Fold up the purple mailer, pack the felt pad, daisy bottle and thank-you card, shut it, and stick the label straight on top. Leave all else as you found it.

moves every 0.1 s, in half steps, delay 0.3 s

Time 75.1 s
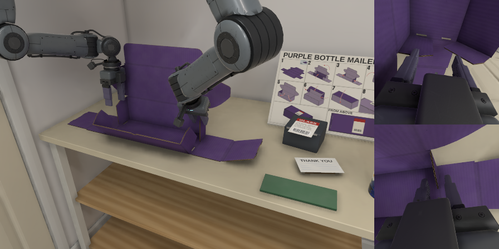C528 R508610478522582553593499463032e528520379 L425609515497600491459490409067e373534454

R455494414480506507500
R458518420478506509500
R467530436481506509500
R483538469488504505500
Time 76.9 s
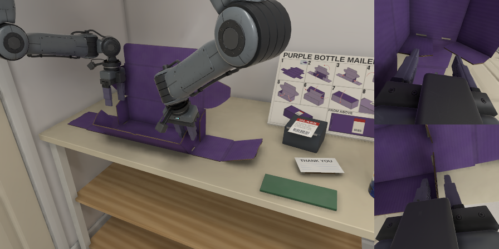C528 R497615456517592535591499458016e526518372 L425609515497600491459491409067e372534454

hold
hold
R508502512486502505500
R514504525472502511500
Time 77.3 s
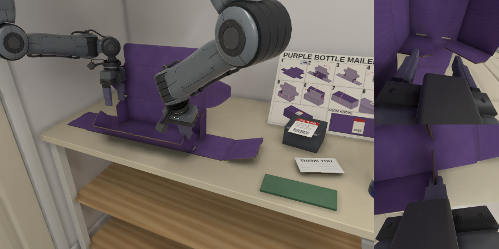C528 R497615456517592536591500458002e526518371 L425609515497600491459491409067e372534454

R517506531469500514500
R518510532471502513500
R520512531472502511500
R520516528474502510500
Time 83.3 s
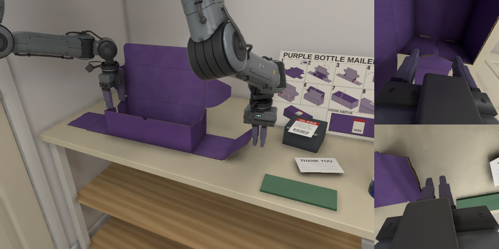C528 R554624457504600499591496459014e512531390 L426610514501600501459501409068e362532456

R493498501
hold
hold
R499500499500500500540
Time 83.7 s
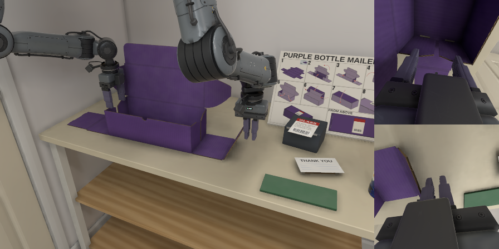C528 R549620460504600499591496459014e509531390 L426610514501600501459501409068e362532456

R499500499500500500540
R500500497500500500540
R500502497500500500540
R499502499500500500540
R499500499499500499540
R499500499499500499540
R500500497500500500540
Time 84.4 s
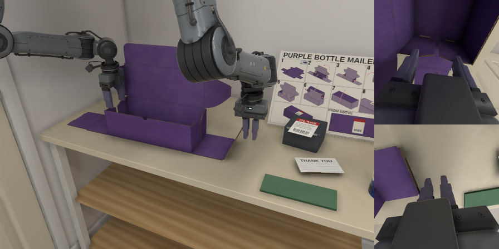C528 R549620460504600499591496459032e509531390 L426610514501600501459501409068e362532456

hold
hold
hold
hold
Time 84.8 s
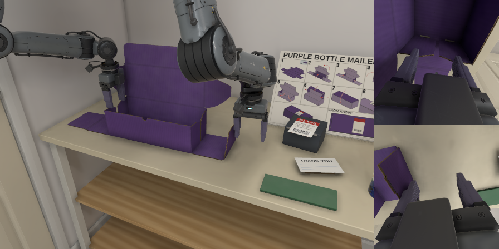C528 R549620459504600499591496459090e509531390 L426610514501600501459501409068e362532456

R501514499
R504540499500500503500
R503554500501498504500
R500554500
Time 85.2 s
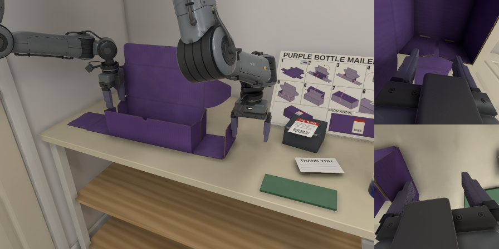C528 R549620460504600499591496459094e509531390 L426610514501600501459501409068e362532456

R493544501501500501500
R483528505
R478498506
R481464506
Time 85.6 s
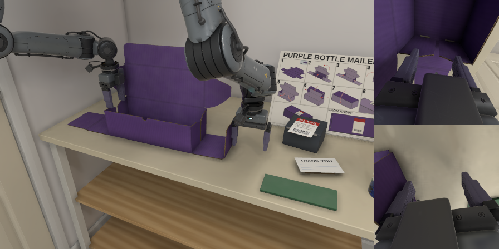C528 R549632460501600499592498460094e513531394 L426610514501600501459501409068e362532456

R478444506
R471440510501500501500
R464444514
R457448517
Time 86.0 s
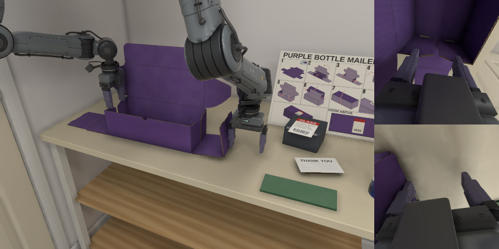C528 R546628461502600499591498459093e510531392 L426610514501600501459501409068e361532457

R449454521
R445462522
R442470525
R438478526
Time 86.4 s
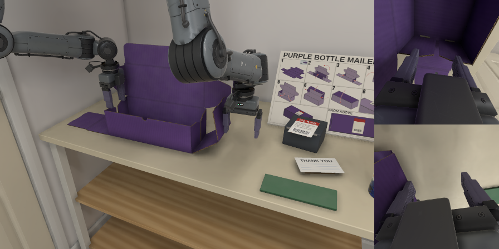C528 R539615464501600499591499459093e501533392 L426610514501600501459501409068e361532457

R438484526
R442488525
R448492523501500501500
R448498523504500507500
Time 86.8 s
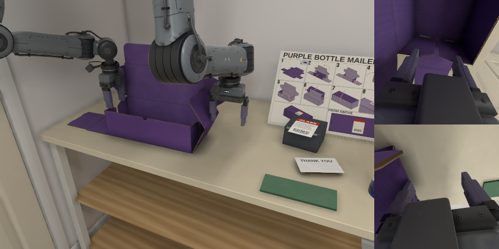C528 R527608469500600500591500460093e492534393 L426610514501600501459501409068e362532457

R445508522508500515500
R439518525510500523500 L496516493
R443522524510500523500
R445520522509500519500
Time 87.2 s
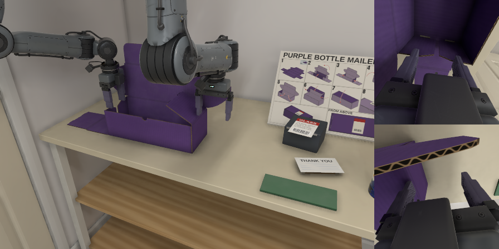C528 R516606475495600502591505460094e487534395 L426610514501600501459501409068e362532456

R455520519505500512488
R468524512
R483530505500500500483
R497540497e536504492
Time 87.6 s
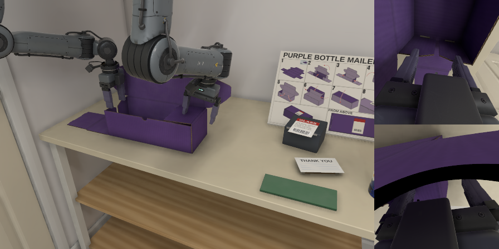C528 R503611480480597509589522461094e479534401 L426610514501600501459501409068e362532456

R509544495500500500492e537504496
R515540492e531502499
R516532491500502500485
R519526488
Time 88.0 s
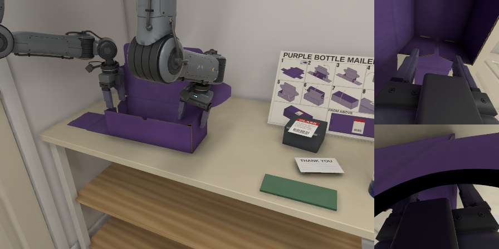C528 R500618481479597509589523461070e486535400 L426610514501600501459501409068e362533456

R522520488496500493479
R515514492491500481500
R512514492489500472486
R513516491486500469500
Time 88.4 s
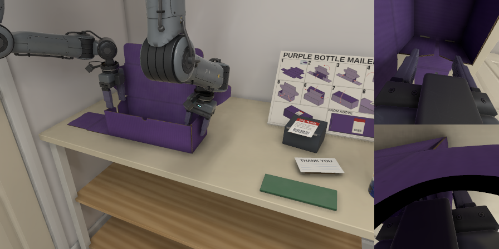C528 R504625480479597509589523460047e491535400 L426610514501600501459501409068e362533456

R512514489488500478500
R509508492495500488500
hold
hold
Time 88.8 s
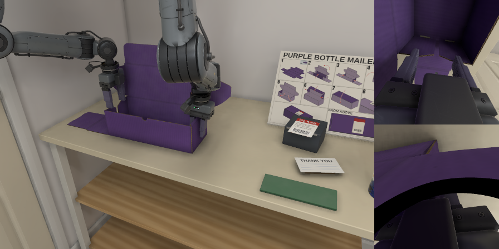C528 R506628479498600501591503460027e500534398 L426610514501600501459501409068e362532456

hold
hold
hold
R503502495499500499495
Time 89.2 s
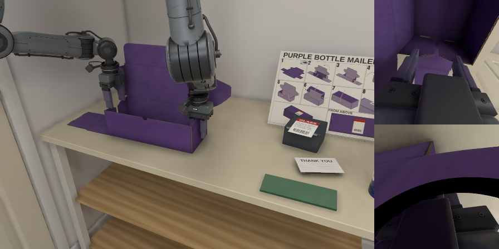C528 R506628479500600501591500460027e501534398 L426610514501600501459501409068e362533456

hold
hold
R503500495497500500495
R503500495497502500495
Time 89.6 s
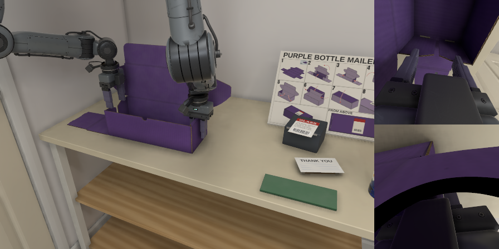C528 R506629479501600501592500460026e502534398 L426610514501600501459501409068e362532456

R503500495499502499495
hold
R502500496500500500495
hold
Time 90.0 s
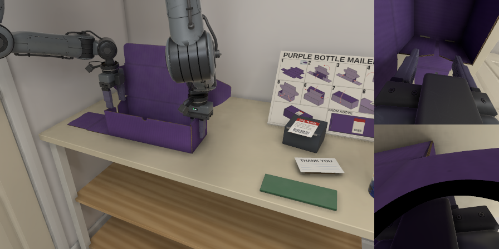C528 R506629479500600500591500459017e501534398 L426610514501600501459501409068e362533456

hold
R502504496499500499495
R502512496
R500520497499500499505
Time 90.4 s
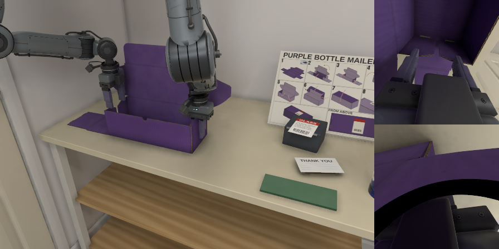C528 R506629479500600500591500459015e501534398 L426610514501600501459501409068e362532456

R500526497499500499505
R500530497
R499532496
R499500499500500500500 L499500499500500500500
